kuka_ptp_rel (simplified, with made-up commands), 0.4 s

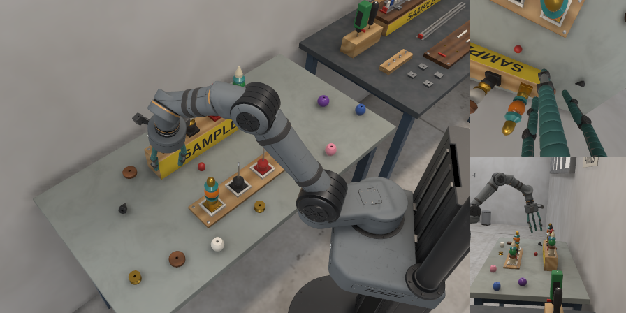R joints -20 29 32 85 -30 59 133, 664 -82 1014, 19 -22 -96, -47 84 -29, 68. Torso joints 768. Base. Camera 276 707 2027, 14 -63 -76, -98 -22 0

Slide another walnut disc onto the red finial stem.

PTP_REL {A1 9.31, A2 -11.76, A3 17.82, A4 -26.38, A5 -1.85, A6 7.10, A7 -12.98}
